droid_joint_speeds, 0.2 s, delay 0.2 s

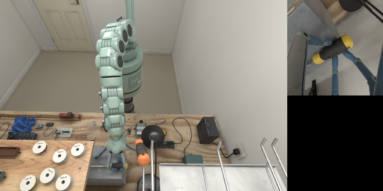R joints 28 19 16 19 -29 7 11, 504 -458 320, 32 -30 -90, 65 -62 44, 32, tips 0 -22 191, 130 -42 173, 14 19 191, -13 18 191, -125 -41 177. Torso joints 475. Camera 689 -498 1137, -41 44 -80, 70 71 3

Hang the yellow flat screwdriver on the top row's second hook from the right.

[0.09, -0.05, -0.06, 0.04, -0.09, 0.00, 0.13, 0.91, 0.000, 0.000, 0.000, -0.033, 0.009, 0.016, 0.000, 0.000, 0.000, 0.000, 0.000, 0.000, 0.006, 0.004, 0.004, 0.000]
